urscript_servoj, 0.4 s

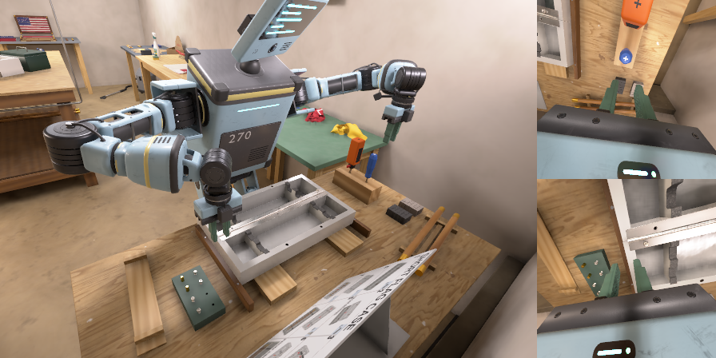R joints 117 64 -101 123 -91 84 -121, 403 -290 121, 1 0 -100, 0 100 0, 25. L joints 140 67 -103 106 105 -100 40, 437 378 273, 0 -1 -100, -1 100 -1, 28. Torso joints 457. Base. Camera 887 -519 643, -66 52 -54, 59 81 6
servoj([2.0362, 1.1136, -1.7569, 2.1496, -1.5803, 1.4682, -2.1096]) # right
rq_move(197) # right
servoj([2.4384, 1.1730, -1.7941, 1.8548, 1.8398, -1.7478, 0.6944]) # left
rq_move(190) # left
set_torso([0.457])
set_base([0.000, 0.000, 0.0000])

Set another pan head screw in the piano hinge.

servoj([1.9959, 1.1724, -1.7896, 1.9262, -1.5983, 1.4139, -2.3884]) # right
rq_move(188) # right
servoj([2.4334, 1.1725, -1.7972, 1.8538, 1.8379, -1.7443, 0.6930]) # left
set_torso([0.459])
set_base([0.000, 0.000, -0.0004])
